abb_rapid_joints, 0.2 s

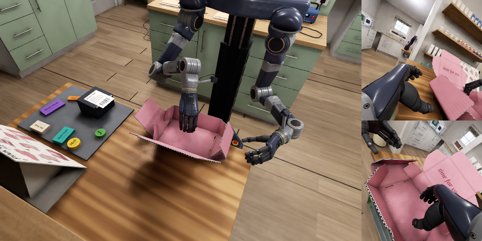R joints 19 43 -58 105 24 -88 20, 485 -13 931, 7 -4 -100, 86 51 4, 57, tips 15 11 125, 21 83 125, 4 83 125, -12 84 122, -27 86 109. L joints 80 4 -44 93 87 -68 -18, 490 236 923, 38 -88 -29, -91 -29 -31, 84, tips 15 3 124, 21 -96 125, 4 -97 125, -13 -97 121, -28 -96 107. Torso joints 566. Base. Camera 1065 196 1609, -62 -27 -73, -44 90 4
T_ROB_R: MoveAbsJ [19.0,43.1,-58.3,105.5,23.6,-88.0,20.2], vmax, fine, tool0;
T_ROB_R: g_MoveTo 57.2;
T_ROB_R: Set_thumb [14.7,10.9,124.9];
T_ROB_R: Set_index [20.9,83.4,125.3];
T_ROB_R: Set_middle [3.9,82.9,125.3];
T_ROB_R: Set_ring [-12.2,84.0,121.8];
T_ROB_R: Set_little [-27.4,85.8,108.9];
T_ROB_L: MoveAbsJ [80.0,3.9,-44.3,92.9,87.4,-67.7,-17.9], vmax, fine, tool0;
T_ROB_L: g_MoveTo 84.3;
T_ROB_L: Set_thumb [15.2,2.9,124.2];
T_ROB_L: Set_index [20.8,-96.3,125.4];
T_ROB_L: Set_middle [4.1,-96.5,125.2];
T_ROB_L: Set_ring [-12.9,-97.1,121.4];
T_ROB_L: Set_little [-27.7,-96.0,106.6];
Set_torso [566.4];
Set_base [0.0,0.0,0.0];

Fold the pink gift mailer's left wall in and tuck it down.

T_ROB_R: MoveAbsJ [18.9,42.0,-58.2,112.7,19.0,-92.4,25.7], vmax, fine, tool0;
T_ROB_R: g_MoveTo 57.5;
T_ROB_R: Set_thumb [14.8,10.7,124.8];
T_ROB_R: Set_index [20.8,83.7,125.8];
T_ROB_R: Set_middle [4.0,83.1,125.4];
T_ROB_R: Set_ring [-12.2,84.2,121.8];
T_ROB_R: Set_little [-27.3,85.9,108.9];
T_ROB_L: MoveAbsJ [70.3,18.5,-46.6,80.8,98.4,-62.9,-19.6], vmax, fine, tool0;
T_ROB_L: g_MoveTo 83.6;
T_ROB_L: Set_thumb [15.2,2.2,124.2];
T_ROB_L: Set_index [20.8,-95.8,125.7];
T_ROB_L: Set_middle [4.3,-95.9,125.0];
T_ROB_L: Set_ring [-13.0,-96.8,121.4];
T_ROB_L: Set_little [-27.3,-97.8,106.3];
